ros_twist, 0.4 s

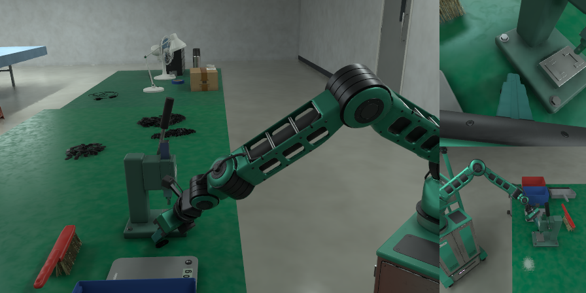R 844 523 20, 69 5 -72, 7 -100 0, 0. Camera 23 1094 629, 66 -67 -33, -72 -70 -2

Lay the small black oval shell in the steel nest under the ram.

twist: {linear: {x: -0.008, y: -0.001, z: -0.003}, angular: {x: 0.00, y: 0.00, z: 0.00}}
gripper: {position: 0.000}
